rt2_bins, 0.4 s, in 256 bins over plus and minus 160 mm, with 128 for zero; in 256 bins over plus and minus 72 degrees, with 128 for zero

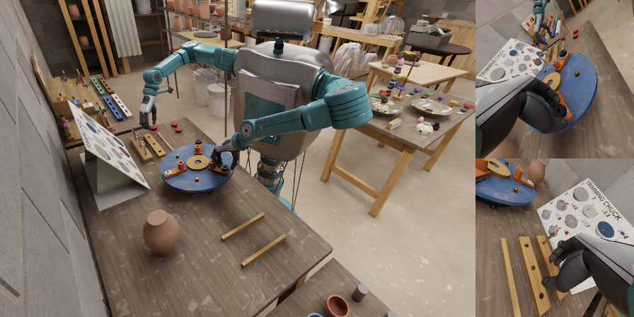R 399 -461 112, -1 0 -100, 92 39 0, 35, tips 15 22 124, 24 72 125, 6 71 126. L 389 27 125, -2 -1 -100, -29 96 0, 34, tips 15 -22 124, 23 -72 126, 7 -71 125. Base. Camera 910 509 706, -61 -50 -61, -65 76 3

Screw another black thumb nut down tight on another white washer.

0 128 128 128 128 128 128 163 128 128 128 128 128 128 128 128 128 129 129 127 129 128 196 163 128 128 128 128 128 128 128 128 128 128 128 128
